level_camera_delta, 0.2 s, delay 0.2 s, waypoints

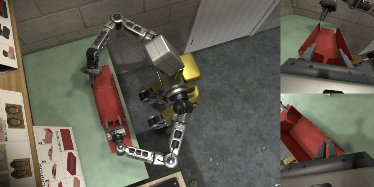R -325 1344 574, -13 82 -56, -94 7 32, 10. L -189 1376 342, -29 24 92, 95 1 30, 72. Base. Camera 1464, -1 94 35, 100 1 0

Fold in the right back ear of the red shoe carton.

R464502525485472507490 L500511499499500497501 B500500499
